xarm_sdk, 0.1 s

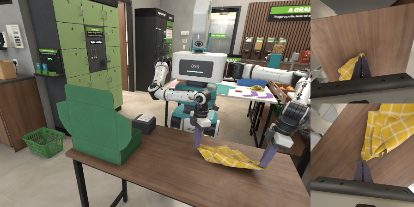R 433 105 50, 0 0 -100, 79 61 0, 2. L 467 395 68, 1 -17 -99, 100 2 0, 3. Base. Camera 1186 205 558, -85 -38 -36, -42 91 2
right.set_servo_cartesian([432.9, 105.0, 50.2, -179.9, 0.1, 127.4])
right.set_gripper_position(15)
left.set_servo_cartesian([466.8, 394.6, 67.7, 179.9, 9.9, 91.3])
left.set_gripper_position(20)
base.move(0.0, 0.0, 0.0)

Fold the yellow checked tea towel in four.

right.set_servo_cartesian([433.0, 96.0, 63.1, -179.1, 0.0, 124.3])
right.set_gripper_position(14)
left.set_servo_cartesian([466.8, 394.5, 67.7, 179.9, 9.8, 91.3])
left.set_gripper_position(39)
base.move(-0.2, 0.0, 0.0)
